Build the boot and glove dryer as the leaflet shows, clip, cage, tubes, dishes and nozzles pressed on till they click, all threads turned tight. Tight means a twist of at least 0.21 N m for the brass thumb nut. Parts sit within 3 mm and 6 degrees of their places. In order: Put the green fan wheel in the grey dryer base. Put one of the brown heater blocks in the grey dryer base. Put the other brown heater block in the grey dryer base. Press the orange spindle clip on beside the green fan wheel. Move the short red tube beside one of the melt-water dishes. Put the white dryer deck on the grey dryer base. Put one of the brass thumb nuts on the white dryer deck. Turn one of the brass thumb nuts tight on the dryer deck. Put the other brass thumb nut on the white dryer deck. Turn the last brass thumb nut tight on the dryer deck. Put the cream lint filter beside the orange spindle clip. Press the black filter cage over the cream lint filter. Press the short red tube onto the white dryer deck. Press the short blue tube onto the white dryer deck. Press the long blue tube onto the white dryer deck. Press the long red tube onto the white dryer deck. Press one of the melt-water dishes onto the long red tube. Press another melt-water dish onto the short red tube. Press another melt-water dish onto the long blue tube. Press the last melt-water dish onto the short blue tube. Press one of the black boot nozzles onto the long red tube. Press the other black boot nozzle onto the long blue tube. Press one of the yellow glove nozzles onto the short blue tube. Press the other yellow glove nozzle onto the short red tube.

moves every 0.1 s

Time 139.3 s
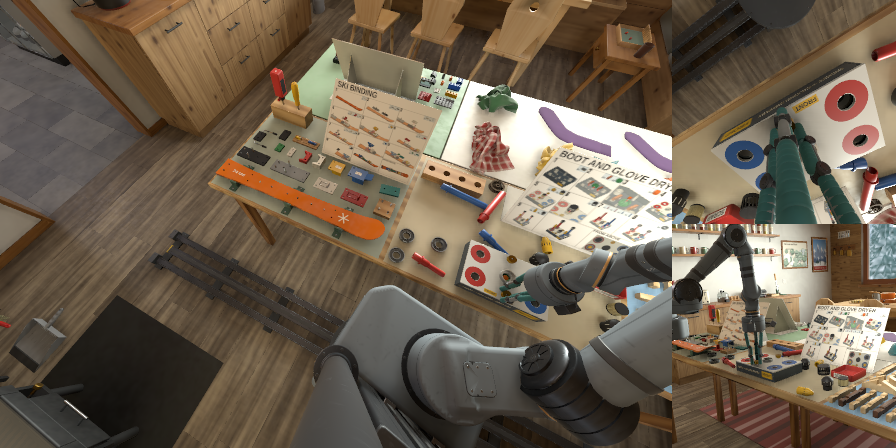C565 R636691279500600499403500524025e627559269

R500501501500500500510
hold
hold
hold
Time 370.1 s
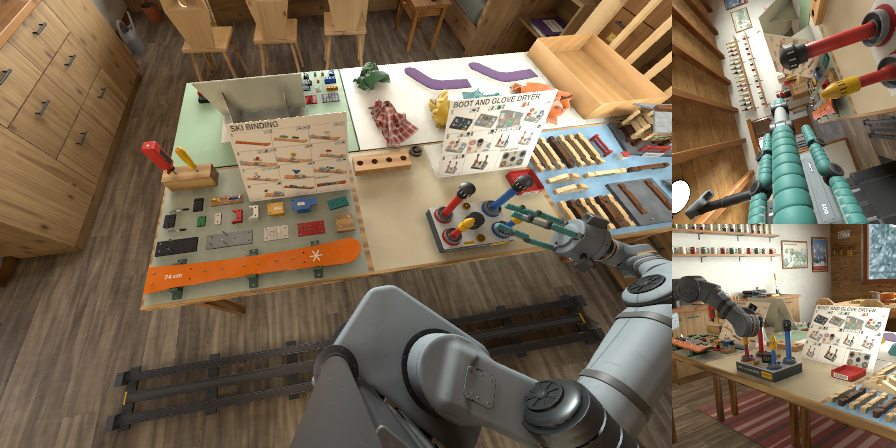C565 R618640323409500542518591538054e647606262

R499500501
hold
hold
hold
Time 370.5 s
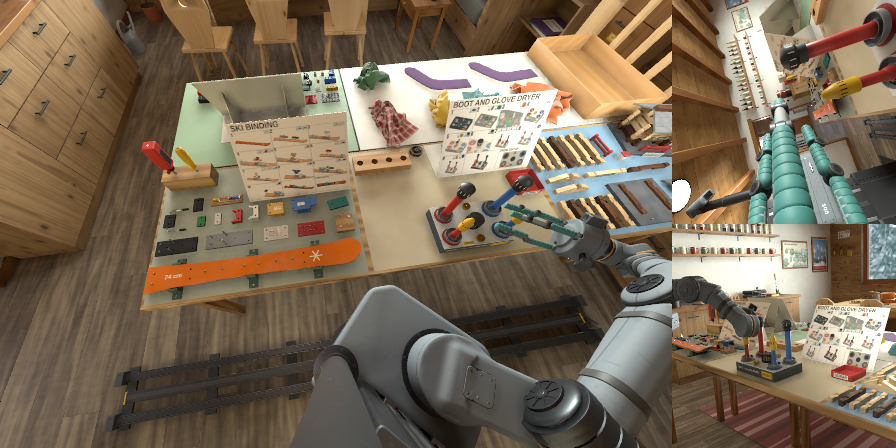C565 R617640323409500541517591538054e647606262

hold
hold
hold
hold
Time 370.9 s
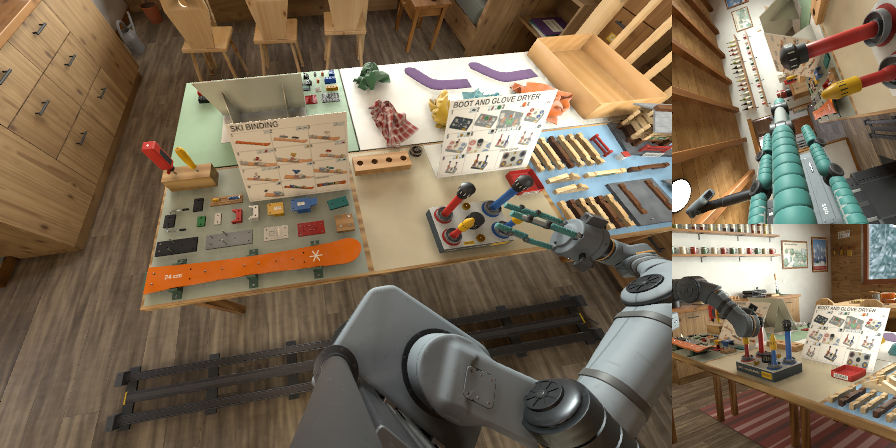C565 R617640323409500541517591538054e647606262

hold
hold
hold
hold
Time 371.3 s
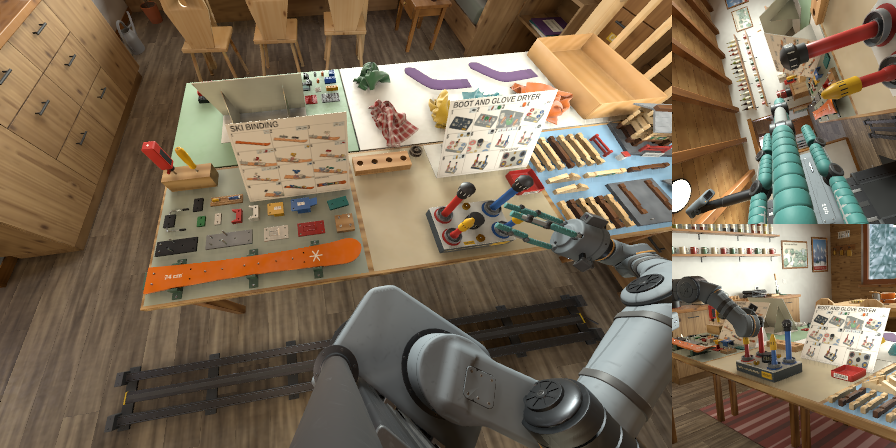C565 R617640323409500541517591538054e647606262

done
